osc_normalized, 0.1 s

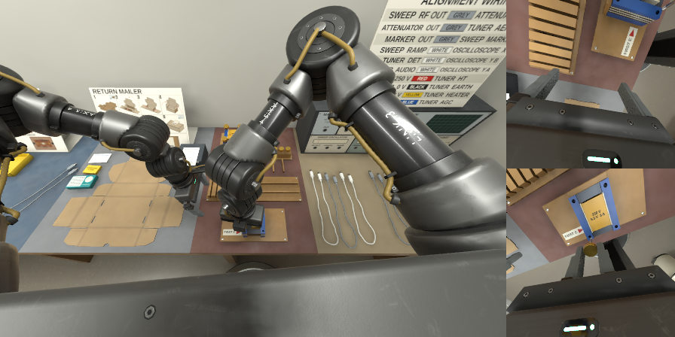R 293 10 139, 0 0 -100, -25 -97 0, 24. L 404 151 123, -2 -21 -98, -100 8 0, 110. Base. Head -4 54. Camera 123 -6 669, 58 -4 -81, -8 -100 0

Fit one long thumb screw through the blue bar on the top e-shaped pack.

[0.000, 0.000, -0.007, 0.006, -0.007, 0.001, 0.77, 0.000, 0.000, 0.000, 0.000, 0.000, 0.000, -1.00, 0.000, 0.000, 0.000, 0.000, 0.000]
